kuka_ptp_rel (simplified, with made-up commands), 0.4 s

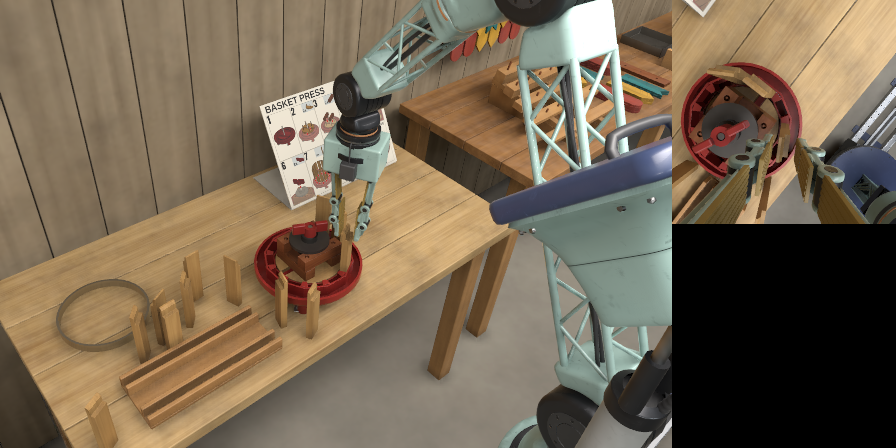R joints 6 23 116 0 41 54, 669 -64 206, 0 0 -100, -87 -50 0, 32. Torso joints 23. Base. Camera -66 687 1096, 55 -53 -64, -66 -75 6

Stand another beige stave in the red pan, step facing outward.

PTP_REL {A1 -3.60, A2 -2.88, A3 0.48, A4 0.07, A5 2.59, A6 4.55}
